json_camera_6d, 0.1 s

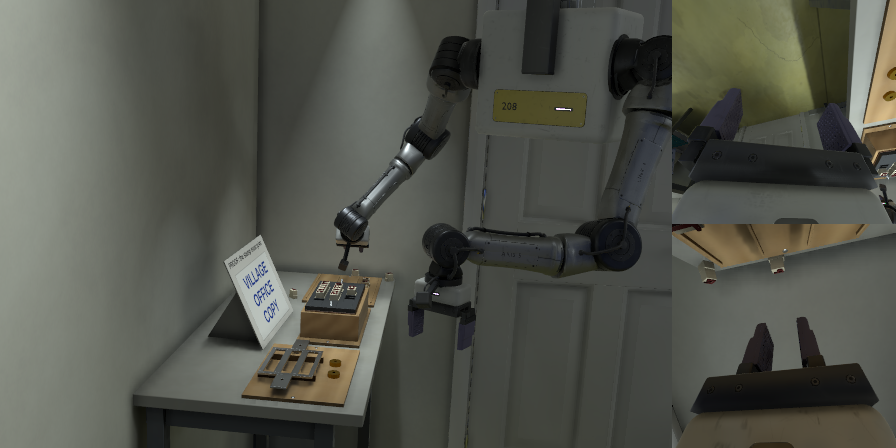R 55 63 2265, 7 38 92, -99 -6 10, 32. L 196 209 1420, -3 98 19, -79 -15 60, 94. Base. Camera 612, 3 -98 -19
{"right": {"position": [0.055, 0.063, 2.265], "rotation": [-0.090, 0.925, -0.368, -0.993, -0.056, 0.102], "gripper": 0.032}, "left": {"position": [0.196, 0.209, 1.420], "rotation": [-0.617, 0.133, -0.776, -0.786, -0.147, 0.600], "gripper": 0.094}, "base": [0.000, 0.000, 0.000]}

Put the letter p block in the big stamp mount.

{"right": {"position": [0.060, 0.085, 2.310], "rotation": [-0.076, 0.965, -0.250, -0.994, -0.054, 0.094], "gripper": 0.032}, "left": {"position": [0.196, 0.209, 1.420], "rotation": [-0.617, 0.132, -0.776, -0.786, -0.146, 0.600], "gripper": 0.094}, "base": [0.000, 0.000, 0.000]}
